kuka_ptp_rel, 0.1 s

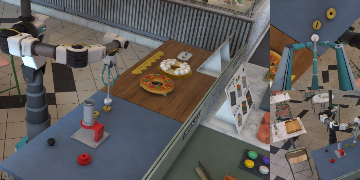R joints 95 5 -97 87 -87 83 83, 436 151 147, 0 1 -100, -100 2 0, 23, tips 0 -18 200, 16 9 200, -16 9 200. Torso joints 373. Base. Camera 1108 -1410 1170, -26 81 -53, 93 36 9

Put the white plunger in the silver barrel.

PTP_REL {A1 -0.03, A2 -0.12, A3 0.01, A4 -0.04, A5 -0.14, A6 0.17, A7 -5.66}
GRIP(10.7)
SET_thumb({thumb_x 0.0, thumb_y 4.8, thumb_z -1.5})
SET_index({index_x -6.1, index_y -3.1, index_z -2.4})
SET_middle({middle_x 5.2, middle_y -3.1, middle_z -2.4})
